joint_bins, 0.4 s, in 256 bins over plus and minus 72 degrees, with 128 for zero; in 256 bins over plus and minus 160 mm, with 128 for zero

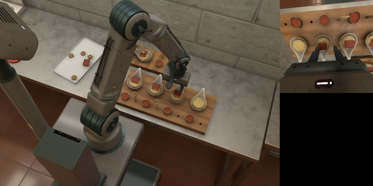R joints 13 24 -19 129 16 28 -45, 395 -187 105, 1 -1 -100, -2 100 -1, 48. Torso joints 555. Base. Camera -364 -349 1279, 49 22 -85, 39 -92 -1

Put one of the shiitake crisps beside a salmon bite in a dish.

105 121 131 139 124 123 147 112 128 128 128 128
